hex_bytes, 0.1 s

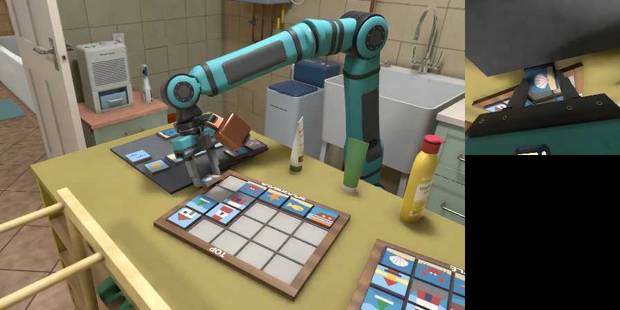R -61 483 786, 28 94 -20, 70 -5 71, 54. Camera 507, 0 47 88, 100 -1 0

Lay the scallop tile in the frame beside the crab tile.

7DF80579A8017F981C949
